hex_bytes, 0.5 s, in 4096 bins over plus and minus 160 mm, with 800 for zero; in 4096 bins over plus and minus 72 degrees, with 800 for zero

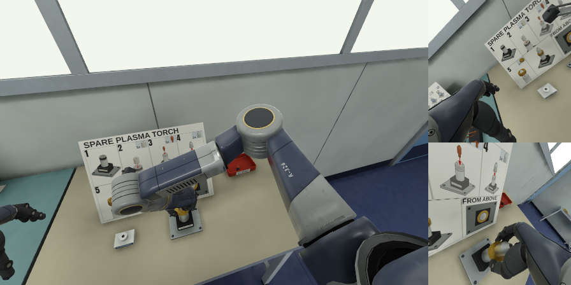R -102 511 298, 0 100 0, 72 0 70, 37, tips 16 20 124, 24 73 125, 6 73 125, -10 42 56, -22 42 51. L -413 403 155, 0 100 0, 27 0 -96, 96, tips 15 12 123, 21 -106 124, 4 -106 125, -13 -107 122, -28 -104 102. Base. Camera 615, 0 63 78, 100 0 0

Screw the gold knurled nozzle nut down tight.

8037FA8027FF7F336A87F7FB7CE80280082F8018008248008037F081D7FB7F480D800800800800800800000800800800800800800800800800800800800800800800800800800
